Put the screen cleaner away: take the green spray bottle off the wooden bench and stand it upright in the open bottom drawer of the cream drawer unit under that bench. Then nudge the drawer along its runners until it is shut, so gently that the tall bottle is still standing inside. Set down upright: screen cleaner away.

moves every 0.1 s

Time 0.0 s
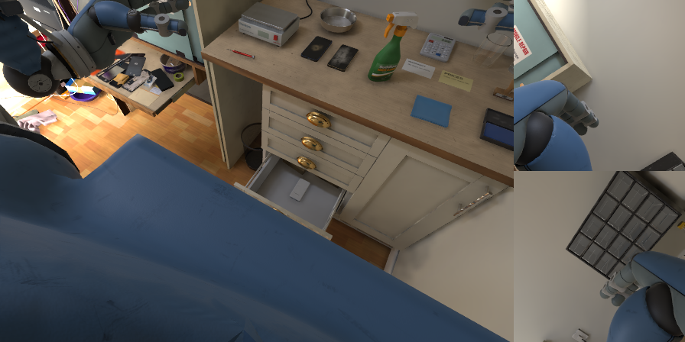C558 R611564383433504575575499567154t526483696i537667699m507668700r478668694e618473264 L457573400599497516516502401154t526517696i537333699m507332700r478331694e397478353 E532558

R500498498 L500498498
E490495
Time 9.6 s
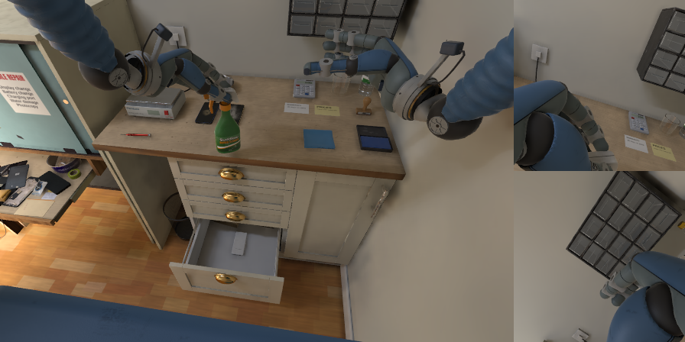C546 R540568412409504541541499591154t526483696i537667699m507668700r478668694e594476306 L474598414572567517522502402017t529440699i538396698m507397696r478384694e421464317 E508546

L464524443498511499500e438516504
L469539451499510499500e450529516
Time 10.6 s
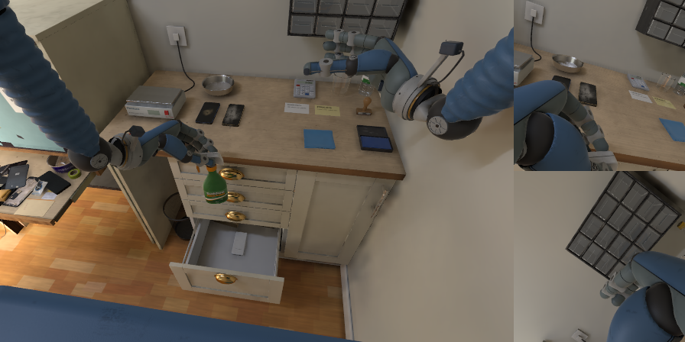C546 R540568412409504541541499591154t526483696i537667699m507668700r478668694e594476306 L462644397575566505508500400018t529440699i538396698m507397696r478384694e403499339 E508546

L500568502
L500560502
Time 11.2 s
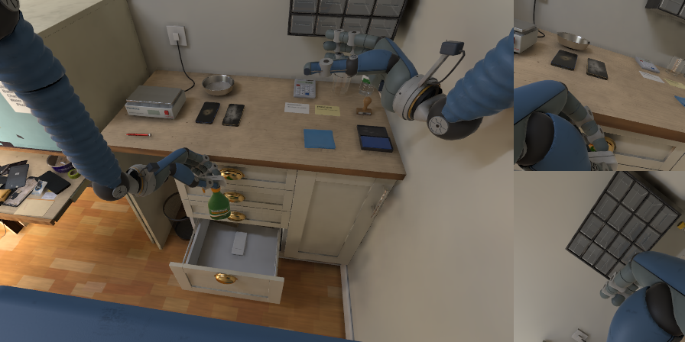C546 R540568412409504541541499591154t526483696i537667699m507668700r478668694e594476305 L463669398575566506508500400018t529440699i538396698m507397696r478384694e405524347 E508546

hold
hold
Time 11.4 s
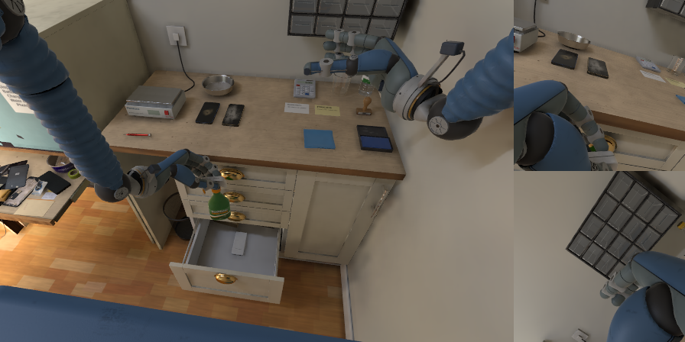C546 R540568412409504541541499591154t526483696i537667699m507668700r478668694e594476306 L463670398575566506508500400018t529440699i538396698m507397696r478384694e406524347 E508546

hold
hold
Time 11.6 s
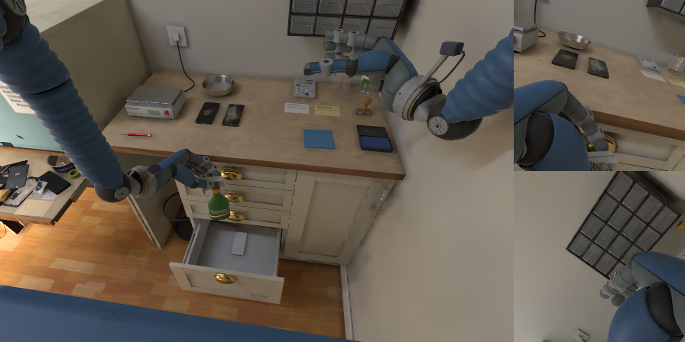C546 R540568412409504541541499591154t526483696i537667699m507668700r478668694e594476306 L462670398574567506509500400018t529440699i538396698m507397696r478384694e406524347 E508546

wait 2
L501497498
L502497498
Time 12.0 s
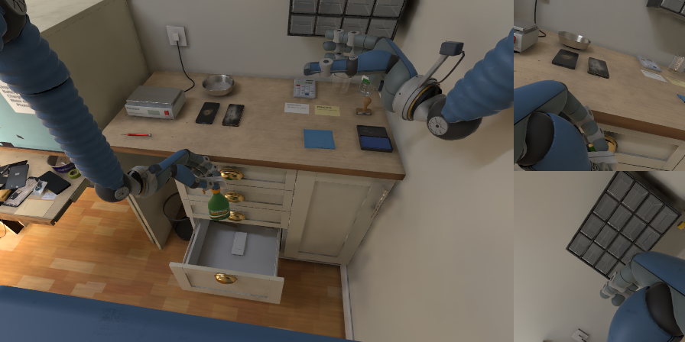C546 R540568412409504541541499591154t526483696i537667699m507668700r478668694e594476306 L463670398574567506509500400018t529440699i538396698m507397696r478384694e406524347 E508546

hold
hold
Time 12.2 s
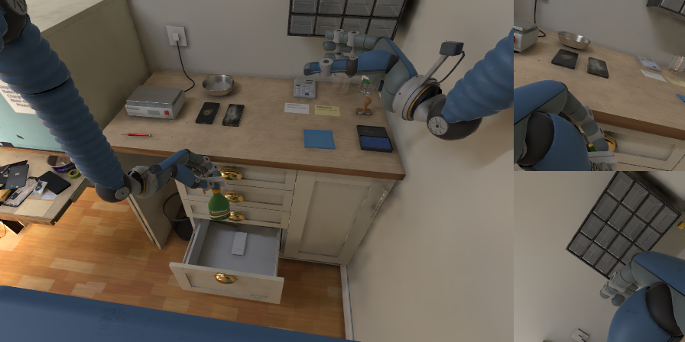C546 R540568412409504541541499591154t526483696i537667699m507668700r478668694e594476306 L463670398574567506509500400018t529440699i538396698m507397696r478384694e406524347 E508546

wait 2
R501500498 L501498499
R501504498e500512504 L501502499e500508500
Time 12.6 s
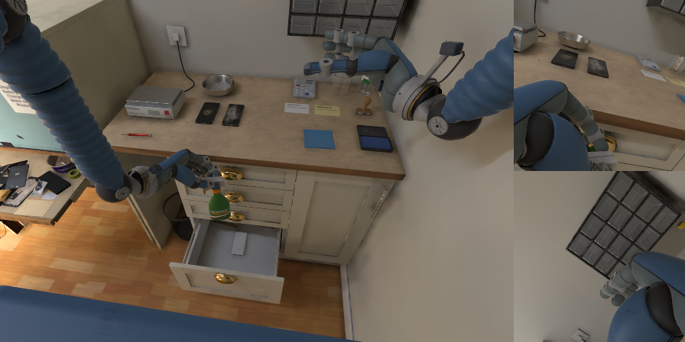C546 R540568412409504541541499591154t526483696i537667699m507668700r478668694e594476306 L463670398574567506509500400018t529440699i538396698m507397696r478384694e406524347 E508546

R501510498e500518504 L501508499e500514500
R501518498e500526504 L500516499e500522500
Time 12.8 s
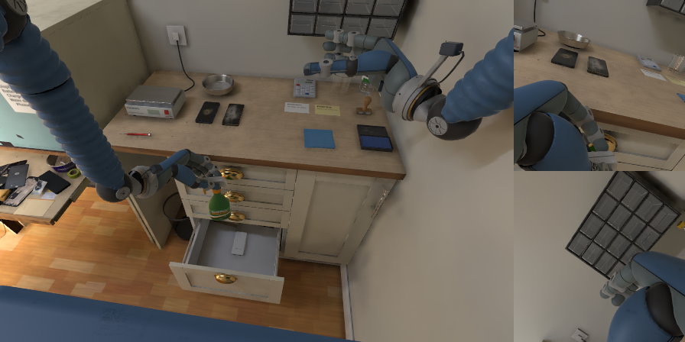C546 R540568412409504541541499591154t526483696i537667699m507668700r478668694e594476306 L463670398574567506509500400018t529440699i538396698m507397696r478384694e406524347 E508546

R501525498e500532506 L500523499e500529501
R501531499e501538508 L500530499e501536502
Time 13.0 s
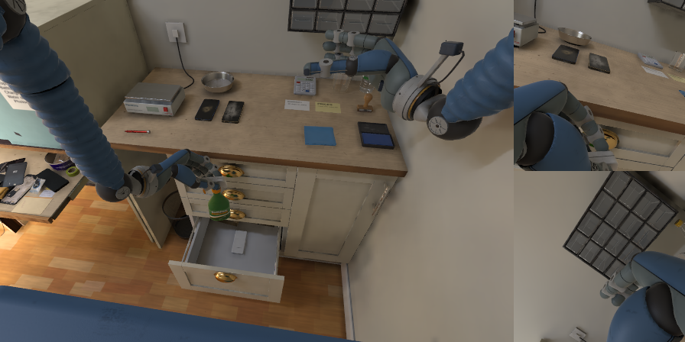C546 R540568412409504541541499591154t526483696i537667699m507668700r478668694e594476306 L463670398574567506509500400018t529440699i538396698m507397696r478384694e406524347 E508546

R501531499e500538508 L500530499e501536502
R501529499e500537507 L500528498e501534501
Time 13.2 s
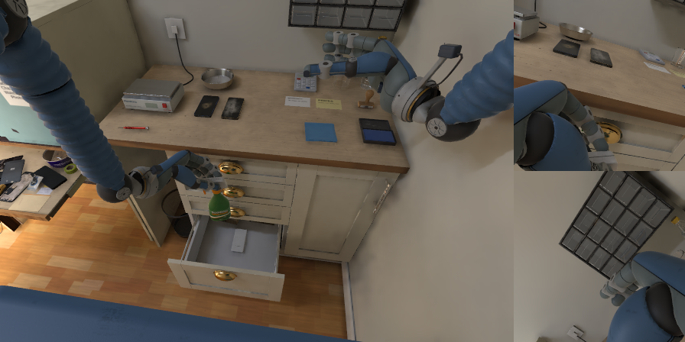C546 R540569412409504541541499591154t526483696i537667699m507668700r478668694e594477307 L463671398574567506509500400018t529440699i538396698m507397696r478384694e406525348 E508546

R501527498e500534505 L501525498e501532501
R501526498e500534505 L501525498e502531501
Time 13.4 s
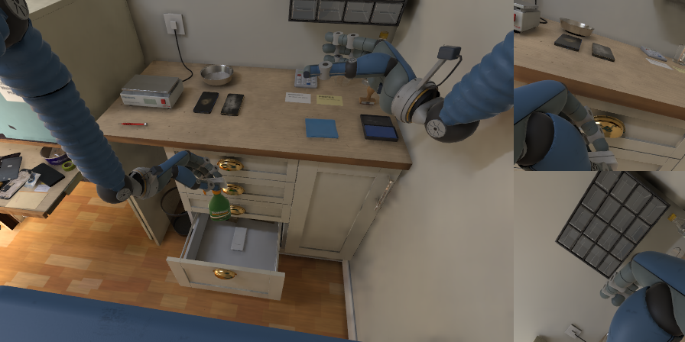C546 R540570412409504541541499591154t526483696i537667699m507668700r478668694e594478307 L463672398574567506509500400018t529440699i538396698m507397696r478384694e406526347 E508546

R501525498e500533504 L501524498e502530501
R501526498e500534504 L500525499e502531501
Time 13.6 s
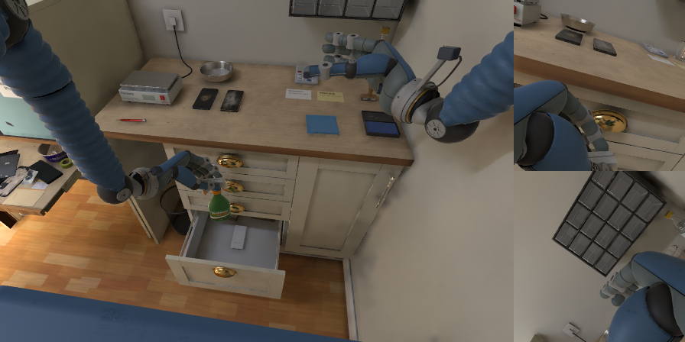C546 R540570412409504541541499591154t526483696i537667699m507668700r478668694e594478307 L463672398574567506509500400018t529440699i538396698m507397696r478384694e406526348 E508546

R501527499e500534504 L500525499e502531501
R501526498e500534504 L500524499e501530501
